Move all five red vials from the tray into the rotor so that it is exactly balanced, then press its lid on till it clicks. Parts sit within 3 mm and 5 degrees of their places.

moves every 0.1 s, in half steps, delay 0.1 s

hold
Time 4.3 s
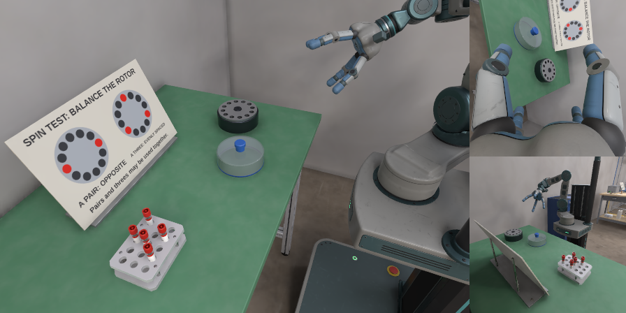C541 R559594458415552495475468591160t500407658i593500658m500593658r407500658e641539408

Ri503500499r497500499
Ri511500495r489500495
Ri518500490r482500490
Ri521500487r479500487
hold
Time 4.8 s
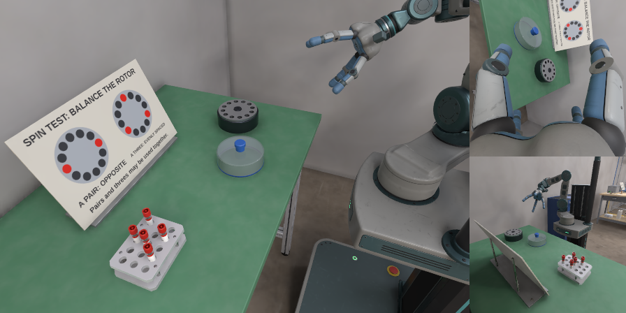C541 R559594458415552495475468591160t500407658i609500649m500593658r391500649e641539408

Ri512500491r488500491
Ri509500493r491500493
Ri507500494r493500494
hold
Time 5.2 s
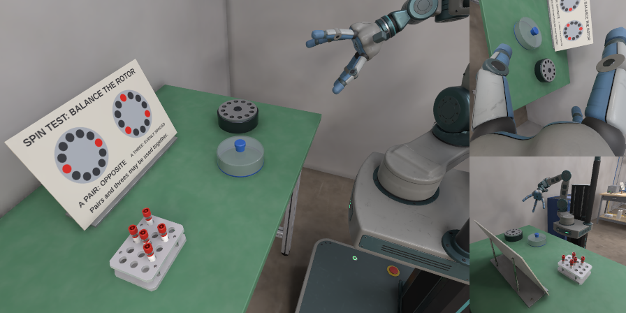C541 R559594458415552495475468591160t500407658i623500639m500593658r377500639e641539408

R500494500
R500480500e500482500
R500464500e500464500
R500454500e500456500
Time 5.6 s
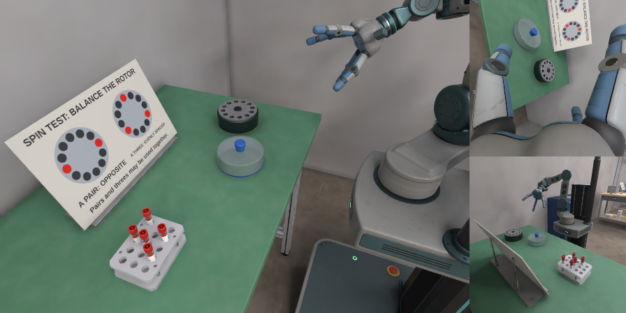C541 R559591458415552495475468591160t500407658i624500638m500593658r376500638e641538408

R500452500e501458498
R500456500e500458500
R500470500e499458502
hold
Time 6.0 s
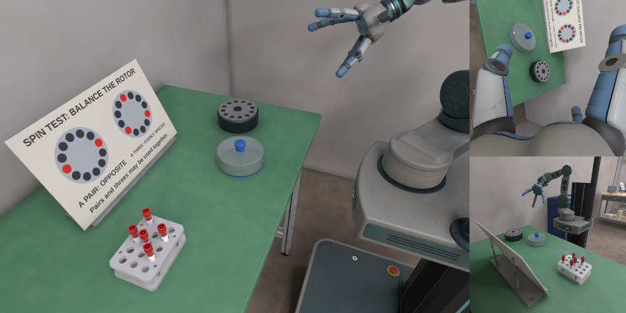C541 R559582458415552495475468591160t500407658i624500638m500593658r376500638e641529408

R500498500
hold
hold
hold
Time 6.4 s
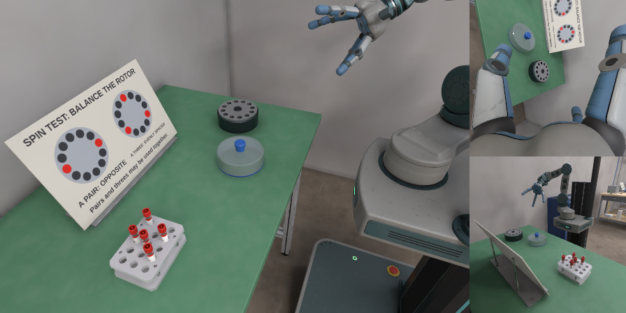C541 R559581458415552495475468591160t500407658i624500638m500593658r376500638e641526408

hold
R496500500503498499500
R488504504505494498500
R480510507510490496500
R468516509516484493500
R458520509521478491500
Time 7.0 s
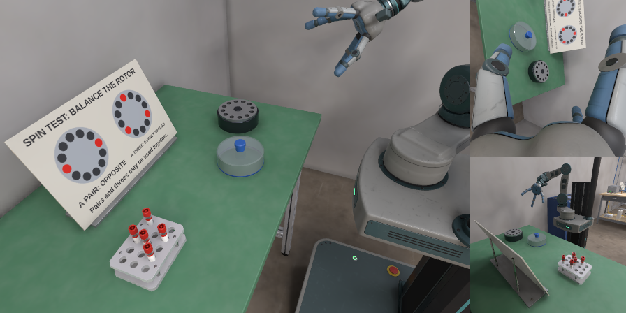C541 R557582458416554493470465589160t500407658i624500638m500593658r376500638e640526410

R446524510526472489500
R433526510531466489500
R420528504535460488500
R409532500541456489500
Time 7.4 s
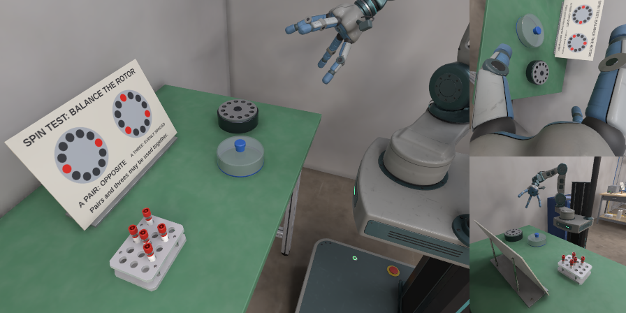C541 R544588460424563486447451569160t500407658i624500638m500593658r376500638e632526424

R398532491543452490500
R390532479545446490500
R380532466549442492500
R374532453551438493500
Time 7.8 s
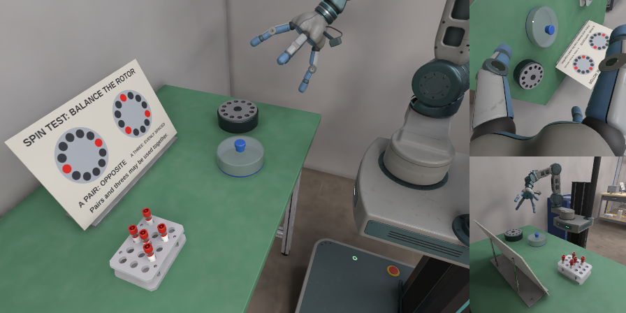C541 R522596457435574481424440526160t500407658i624500638m500593658r376500638e616526435

R371528434550436494500e390500520
R371526419551434497500e386500505
R374524401550434499500e386504492
R383520385548434500500e388508478
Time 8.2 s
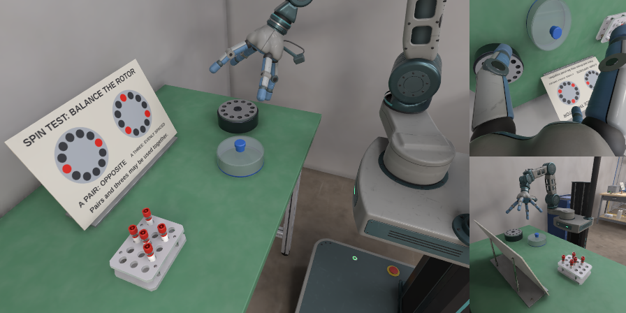C541 R495602443448583481424445465160t500407658i624500638m500593658r376500638e591527438

R393516372545434501500e391508464
R405516362544434503500e398508454
R421512355541436506500e409506443
R436508355536440506500
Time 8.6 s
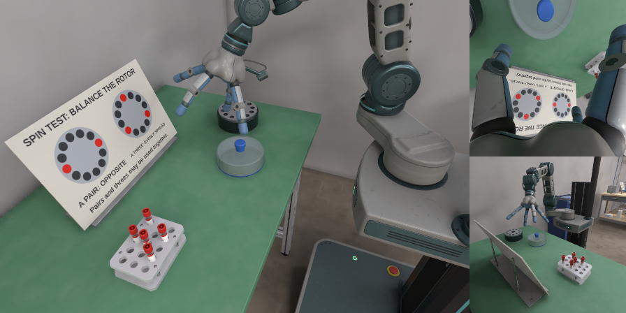C541 R473606415456589485455464418160t500407658i624500638m500593658r376500638e569529429

R449508356534446505500
R464506362531450504500
R477504372526456504500
R486502386522462505500
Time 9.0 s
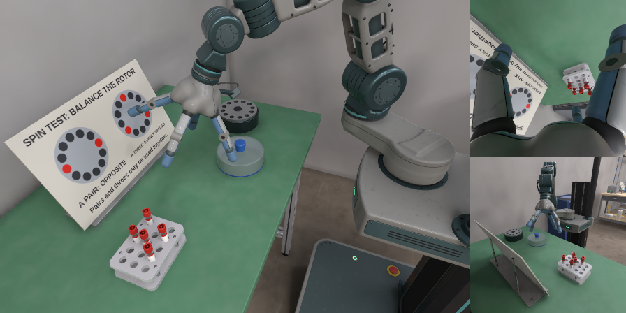C541 R463608385459591489493485401160t500407658i624500638m500593658r376500638e555531414

R494502405519466506500
R499502422516474504500
R502502442510482502500
R500500463506488502500
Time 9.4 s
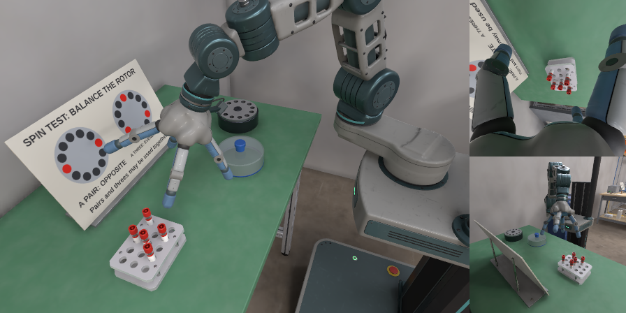C541 R462608366459591492516498401160t500407658i624500638m500593658r376500638e550532405

R500500483504494502500
hold
hold
hold
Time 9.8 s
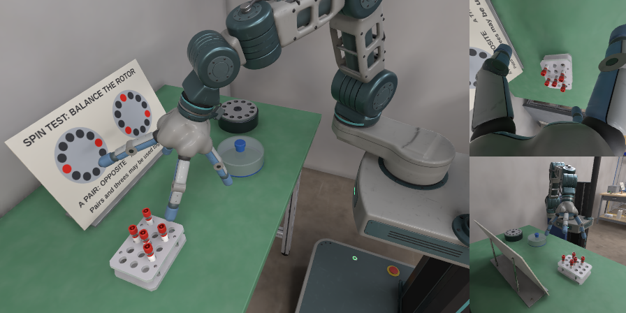C541 R462608363459591492520500402160t500407658i624500638m500593658r376500638e550533403

R498506495t500506500m500494500
R495512487500502500500t500512500m500488500
R494518483t500511500m500489500
R494518483500502500500t500511500m500489500
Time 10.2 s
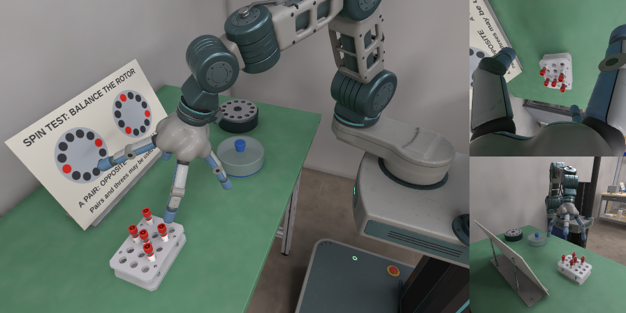C541 R461611360459591492519500402146t500418658i624500638m500583658r376500638e548533401

R495516485t500511500m500489500
R494516483500504500500t500511500m500490500
R494516483t500511500m500490500
R493516484500502500500t500511500m500490500
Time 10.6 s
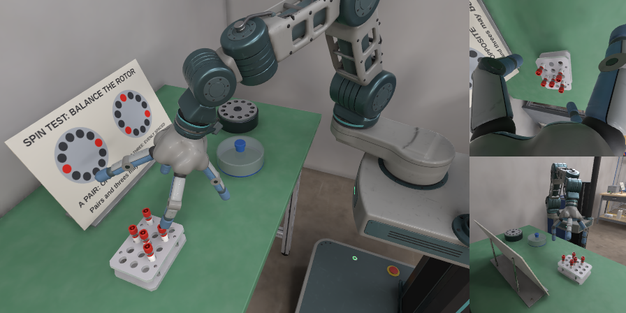C541 R460614357459591493517500401124t500430658i624500638m500572658r376500638e546534399

R493516484500502500500t500511500m500490500
R494516483t500511500m500490500
R494518483500502500500t500511500m500489500
R493518484500504500500t500512500m500489500
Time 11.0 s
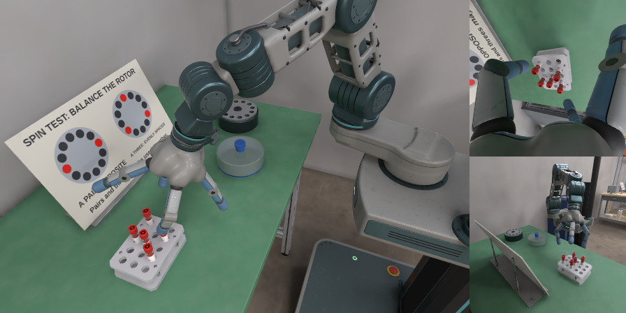C541 R459618353459591494516500401094t500446658i624500638m500559658r376500638e543537394

R494516483t500512499m500488499
R496516483500502500500t500513499m500488499
R495516485t500512500m500488500
R495514487500502500500t500511500m500488500
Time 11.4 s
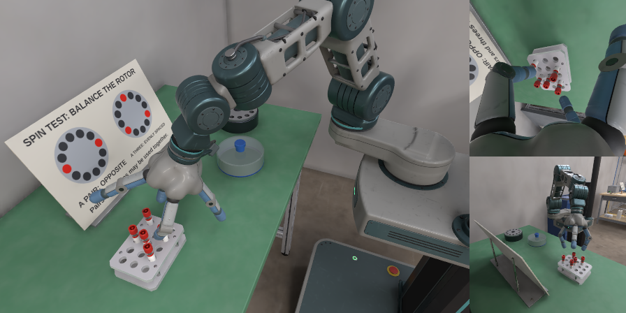C541 R458622350459591495514500401064t500462657i624500638m500545657r376500638e540538391

R497508490t500512500m500488500
Rt500511500m500488500
Rt500505500m500488500
R499500502m500495500
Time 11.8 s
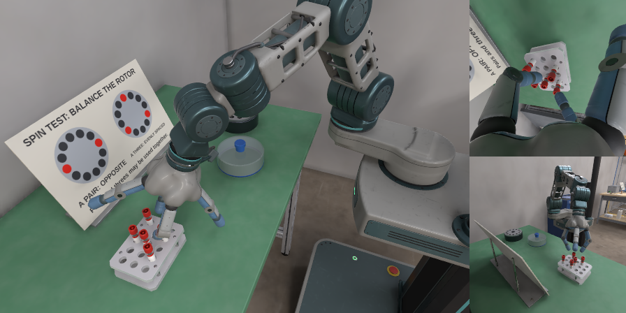C541 R457623348459591495513500401039t500474657i624500638m500532658r376500638e540539390

Rt500508497i497500503m500489496r503500503
Rt500502500i500500501m500495500r500500501
R500500500t500508497i498500502m500487495r502500502
Rt500515492i495500504m500475487r505500504
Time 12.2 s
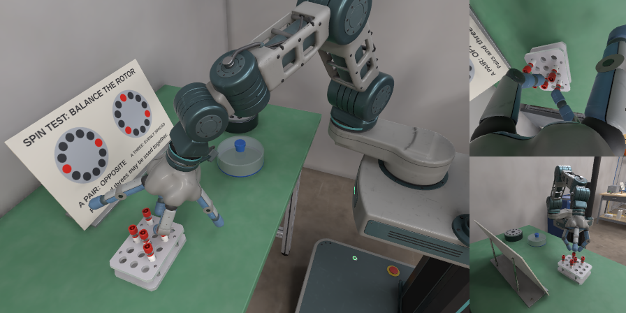C541 R457623349459591495513500401023t500479656i623500639m500521656r377500639e540539390

R501508498t500503499i500500499m500496498r500500499
R501520498t500491504i502500498m500510505r498500498
R501530498t500488506i504500497r496500497
R502530501m500510505
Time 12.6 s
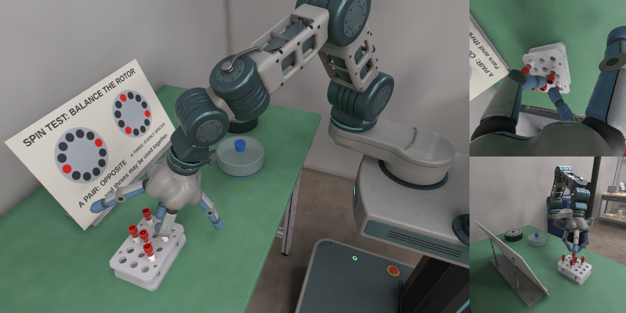C541 R457627348459591495513501401022t500478657i623500638m500519655r377500638e539540389

R500522500m500504502
hold
R500502500
hold
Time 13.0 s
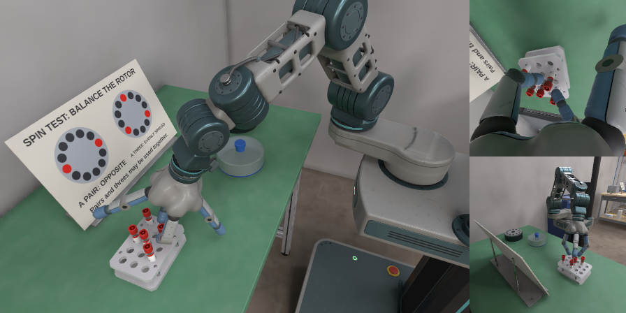C541 R457629348459591495513500401028t500477657i624500638m500523657r376500638e538541389

hold
R500502500t500505500m500495500
hold
R500504500t500505500m500495500
Rt500505500m500495500
Rt500505500m500495500
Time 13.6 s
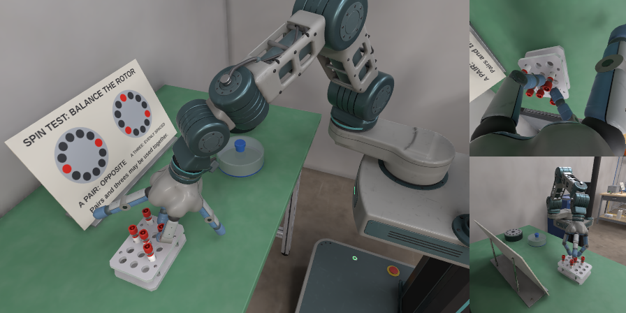C541 R457630348459591495513500401018t500481658i624500638m500519657r376500638e538541389

R500494500t500505500m500495500
R502478501t500503498m500495497
R501460503t500506496i497500503m500489494r503500503
R501442509t500510494i493500506m500483490r507500506
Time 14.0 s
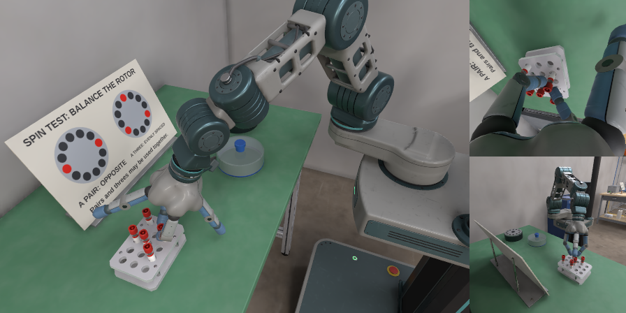C541 R457628348459591495513500401013t500485658i624500638m500517659r376500638e538540389

R505434519500502500500t500510494i493500506r507500506
R514444551500504500500t500511494i493500505m500484491r507500505
R524462583500506500500t500510495i493500505r507500505
R527476602500506500500i493500505r507500505
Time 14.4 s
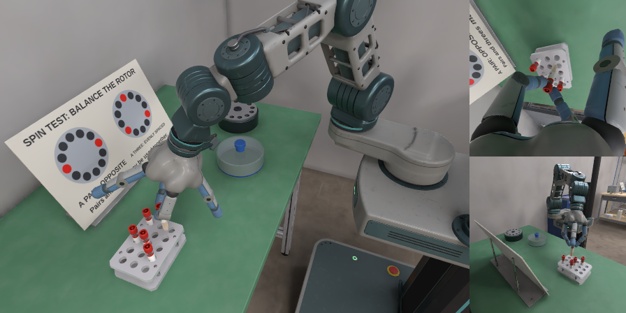C541 R459615356458591496511500401011t500485657i616500645m500515657r384500645e546534398

R529484603501506498500i493500505r507500505
R529490603499506497500i493500505r507500505
R529492605498506499500i493500504r507500504
R530494607500506500500i493500504r507500504
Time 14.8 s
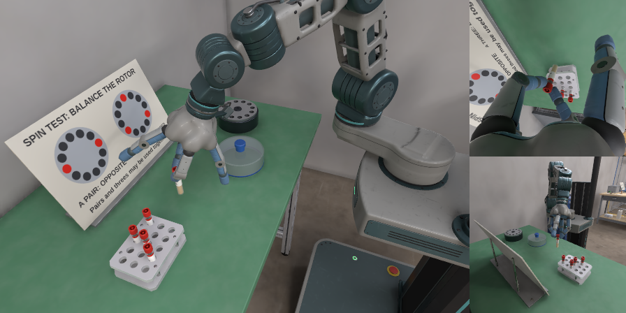C541 R466612378458591497507500400011t500485657i607500651m500515657r392500651e556530411

R530494605501506498500
R529496605501506498500i495500503r505500503
R529496605500506500500
R529498605500506500500
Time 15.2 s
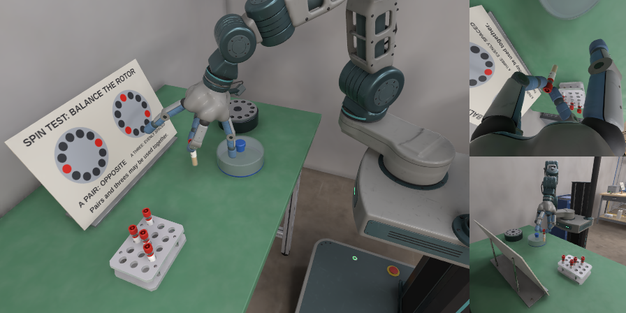C541 R472611401458591499503500400011t500485657i601500655m500515657r399500655e566528421

R530498605501506498500
R530500605501506498500
R529500605501506498500
R529500603500506500500
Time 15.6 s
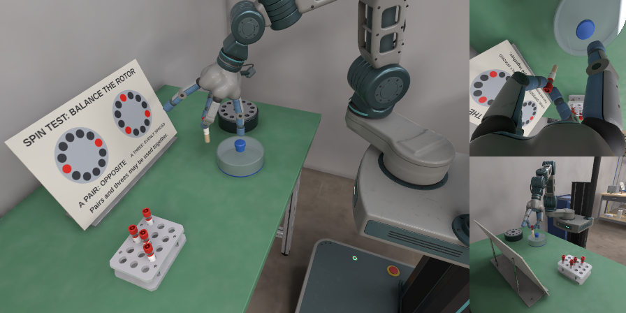C541 R478610423459591501498500400011t500485657i599500656m500515657r401500656e574527429

R529502605500506500500
R530502605500506500500
R530502605500506500500
R529504605500506500500e517506533
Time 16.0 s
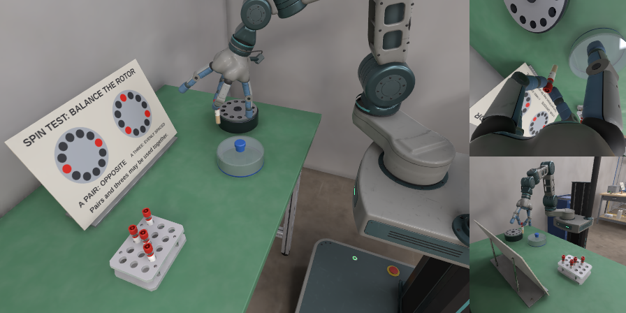C541 R485611446459591502494500400011t500485657i599500656m500515657r401500656e579527434

R529506605500506500500e513508536
R530508605500506500500
R529510603500506500500
R527514598500506500500
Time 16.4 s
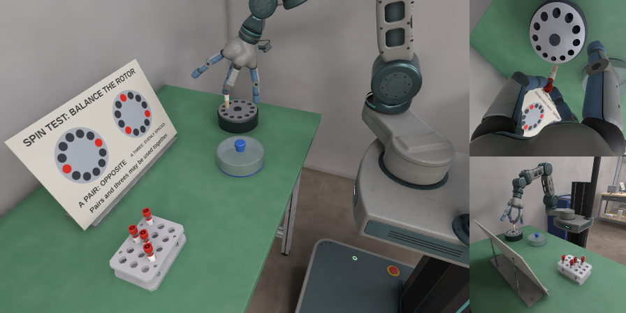C541 R491612468459591504490500401011t500485657i599500656m500515657r401500656e581529442

R526516590502506501500
R518518566502504501500
R511520541500504500500
R504512517
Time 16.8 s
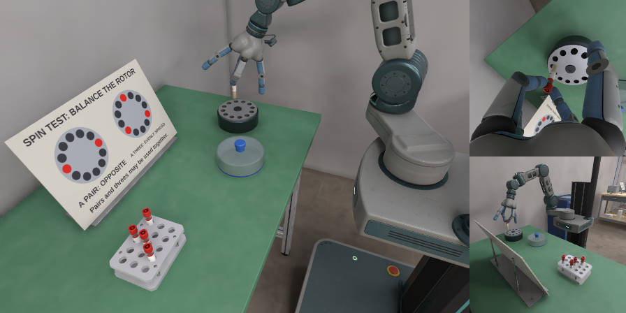C541 R496616485459591505487500401011t500485657i599500656m500515657r401500656e580531448

R502504505
hold
hold
R500502496
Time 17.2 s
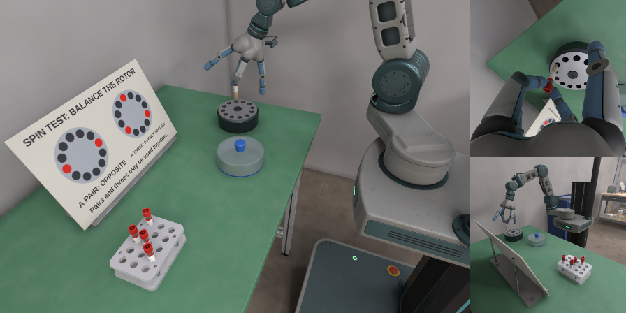C541 R496617486459591506486500401011t500485657i599500656m500515657r401500656e580531448

R499504493
R499506493
R499508497
R500510500
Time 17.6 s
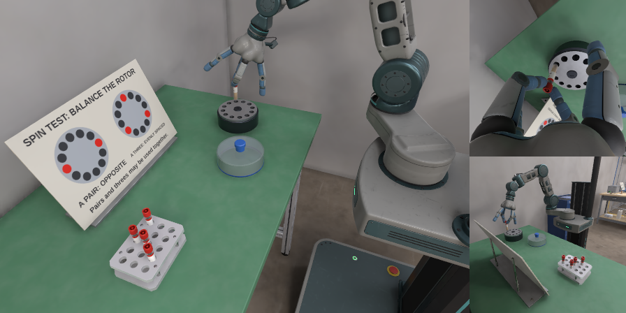C541 R496618485459591506486500401011t500485657i599500656m500515657r401500656e580531448

R500510500i501500499m500483491r499500499
R500510500
R500510500
R500508500i498500501r502500501
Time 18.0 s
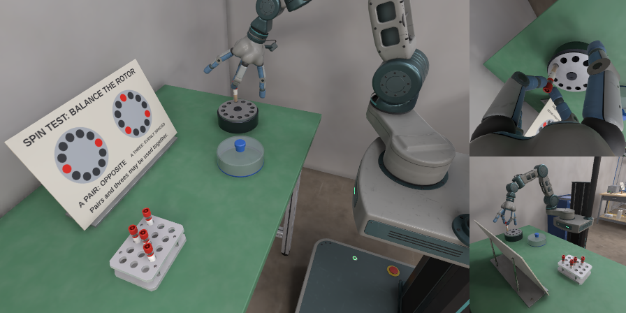C541 R496620485459591506486500401011t500485657i600500655m500515657r400500655e579532448

hold
hold
hold
R502514501
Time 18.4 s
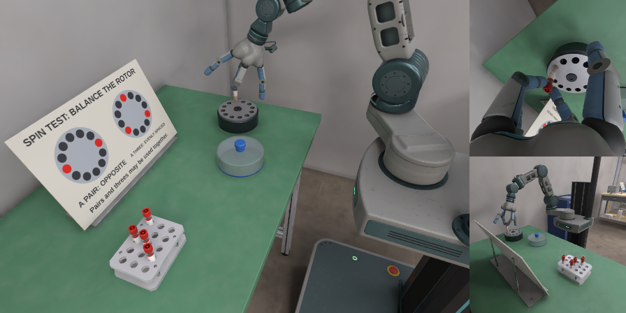C541 R496621485459591506486500401011t500485657i598500656m500515657r402500656e579532449

R500528500
R500536500
R500534500
R502530501
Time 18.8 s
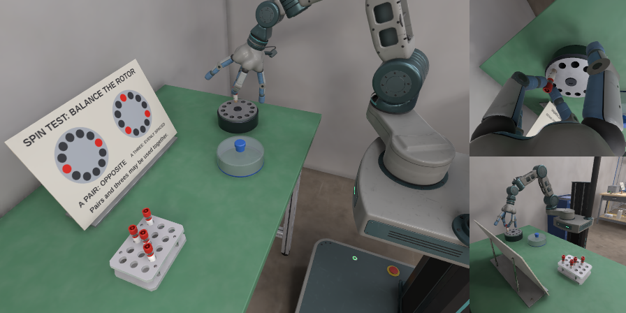C541 R496626485459591506486500401011t500485657i598500656m500515657r402500656e577533450

R500520500
R500510500
hold
hold
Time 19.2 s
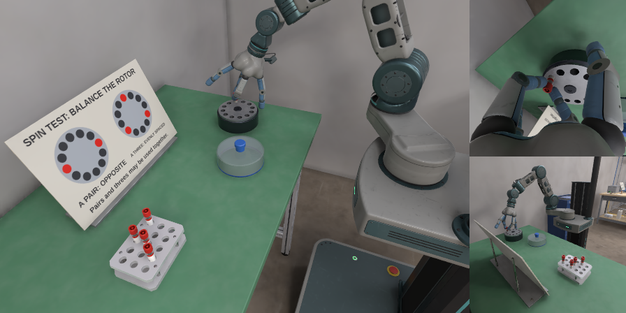C541 R496631486459591506486500401011t500485657i598500656m500515657r402500656e576534451

R500502500t500507497m500487493
Rt500502499m500495498
Rt500499500m500501500
R501496498t500497500m500503500
R499480497t500496500m500505500
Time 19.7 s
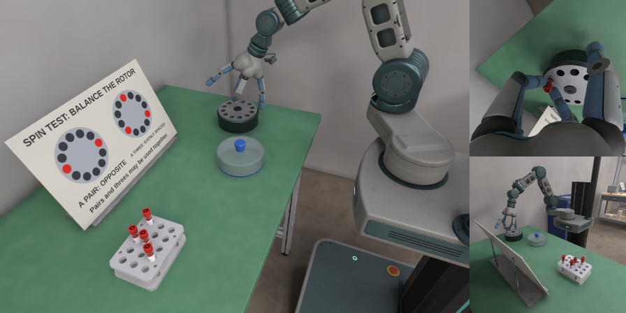C541 R496631486459591506486500401013t500484657i598500656m500516657r402500656e575534451

R497464490500498500500t500493500i513500493m500507500r487500493
R494458461t500495500i515500491m500505500r482500489
R488462428500496500500i515500491r482500488
R482470406500494500500i512500491r486500489
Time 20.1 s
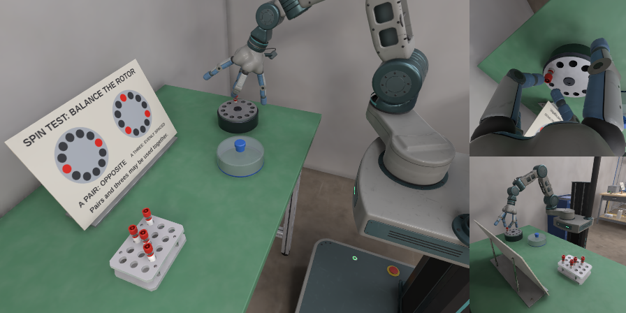C541 R495624480459591505487500401027t500477657i609500650m500523657r389500649e579531445

R480478401500494500500i511500491r490500492
R479484398
R475488397500496500500i506500495r497500497
R473490398500494500500
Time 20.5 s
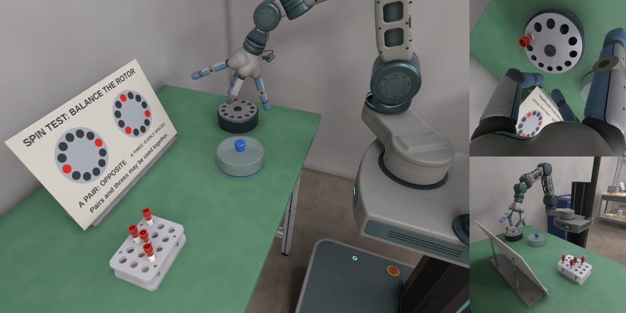C541 R492619461458591504490500400028t500477657i621500641m500523657r377500639e580528439

R470492399500494500500r499500499
R470494399498494499500
R466494398500494500500
R465496399500494500500
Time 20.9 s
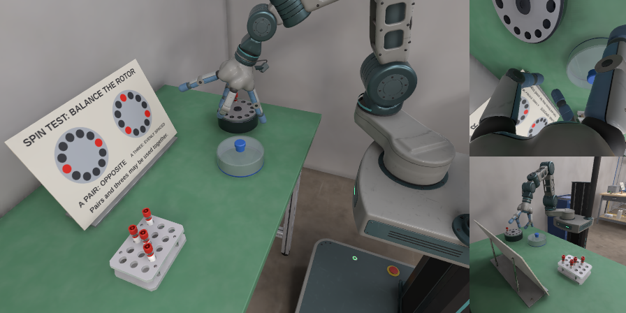C541 R485617437458591502495500400028t500477657i624500638m500523657r376500638e576527431

R463496401500494500500
R462498402500494500500e461508473
R460498402500494500500
R460498402500494500500
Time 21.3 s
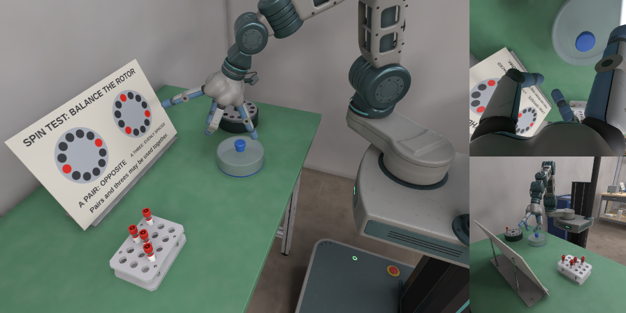C541 R477617415458591501499500400028t500477657i624500638m500523657r376500638e568528424

R457500400500494500500
R455502404500494500500
R456502406499494502500
R454502406499494502500
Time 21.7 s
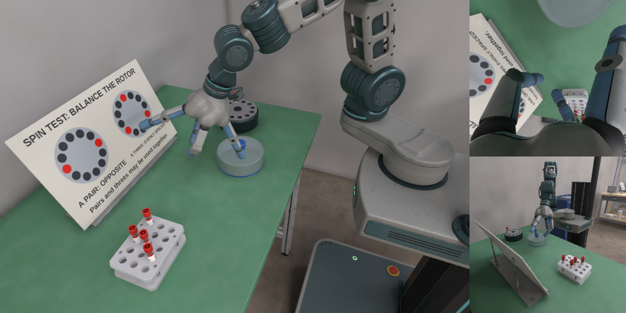C541 R467617395459591499503500400028t500477657i624500638m500523657r376500638e556530415

R452504407
R449506408499496502500
R446510409499494502500
R448512416501494503500
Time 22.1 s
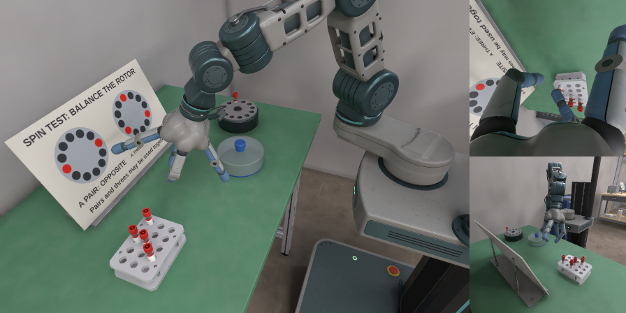C541 R457618374458591497506500400028t500477657i624500638m500523657r376500638e544535403

R450516426501496503500
R464518444499496502500
R479518468
R490512487
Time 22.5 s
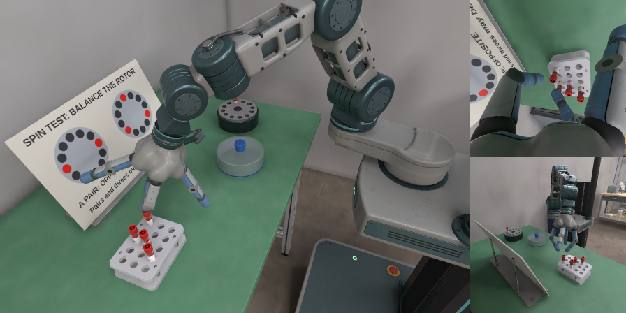C541 R448621361458591496509500400028t500477657i624500638m500523657r376500638e536539394

hold
hold
hold
hold
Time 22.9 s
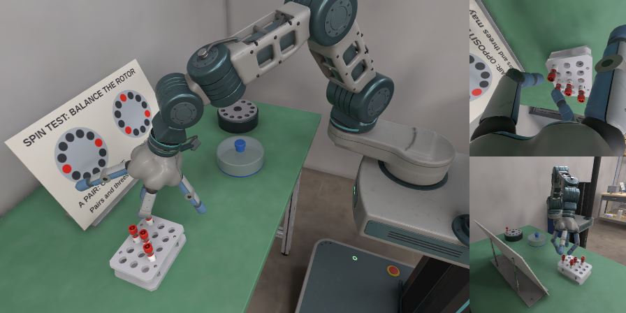C541 R447623359458591496510500400028t500477657i624500638m500523657r376500638e535540393

hold
R500512500
R500526500e495516502
R502532501e493516501
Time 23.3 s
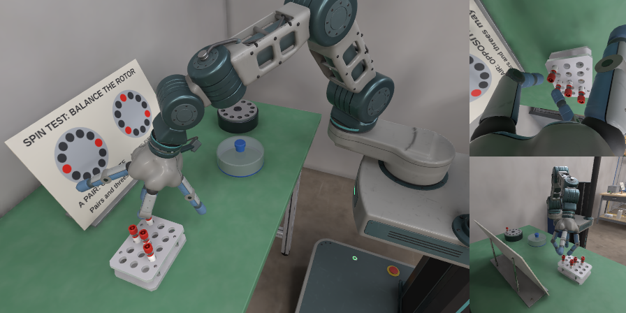C541 R447625359458591496510500400028t500477657i624500638m500523657r376500638e534541393

R501528503
R500516500
R500506500
hold
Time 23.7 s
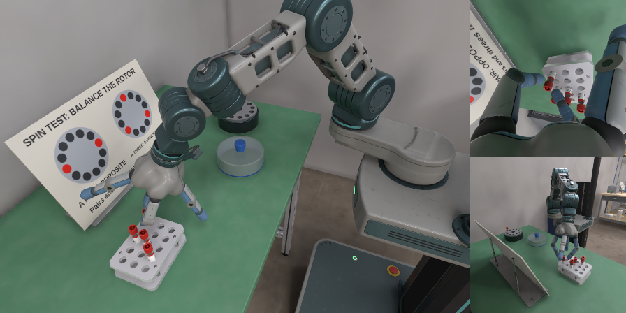C541 R447629359458591496510500400028t500477657i624500638m500523657r376500638e533543393

hold
R500502500t500504500m500495500
R500504500
Rt500504500m500495500
R500502500t500504500m500495500
Rt500504500m500495500
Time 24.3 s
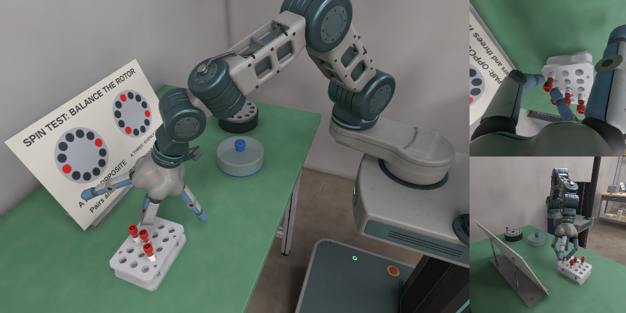C541 R447630359458591496510500400018t500481657i624500638m500518657r376500638e533543393

R500496500t500505500m500495500
R500478500t500501499m500497498
R501456503t500505497i498500502m500491495r504500503
R505440509t500509495i494500505m500485491r507500506
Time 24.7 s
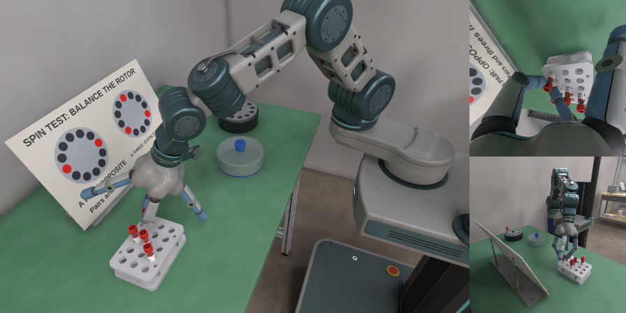C541 R447627359458591496510500400014t500483657i624500638m500516658r376500638e534541393

R513434521500502500500t500510495i493500506m500484491
R530444549500508500500t500510495i493500506r507500505
R545462579501512498500i493500505r507500505
R552478595501512498500i493500505r507500505
